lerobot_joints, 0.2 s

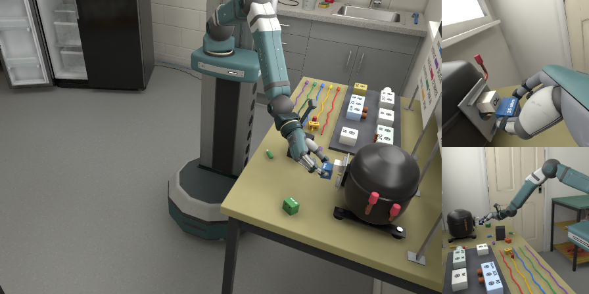R joints -44 56 85 -28 73, 594 558 83, 9 88 -47, 99 -11 -2, 16, tips 20 25 125, 20 66 126, 6 45 63. Torso joints 628. Base. Camera 1388 559 643, -77 -30 -57, -40 92 5
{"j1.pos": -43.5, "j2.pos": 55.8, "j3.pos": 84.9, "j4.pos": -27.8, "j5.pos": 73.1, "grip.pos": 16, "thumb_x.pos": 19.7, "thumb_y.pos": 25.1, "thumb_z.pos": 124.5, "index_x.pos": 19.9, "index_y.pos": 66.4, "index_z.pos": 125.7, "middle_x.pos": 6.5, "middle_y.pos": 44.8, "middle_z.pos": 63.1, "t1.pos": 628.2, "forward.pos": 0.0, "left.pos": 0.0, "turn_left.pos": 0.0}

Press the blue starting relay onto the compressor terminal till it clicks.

{"j1.pos": -43.6, "j2.pos": 55.6, "j3.pos": 84.8, "j4.pos": -26.9, "j5.pos": 72.7, "grip.pos": 0, "thumb_x.pos": 22.7, "thumb_y.pos": 54.9, "thumb_z.pos": 113.6, "index_x.pos": 20.0, "index_y.pos": 38.6, "index_z.pos": 114.4, "middle_x.pos": 6.4, "middle_y.pos": 44.1, "middle_z.pos": 63.8, "t1.pos": 628.2, "forward.pos": 0.0, "left.pos": 0.0, "turn_left.pos": 0.0}
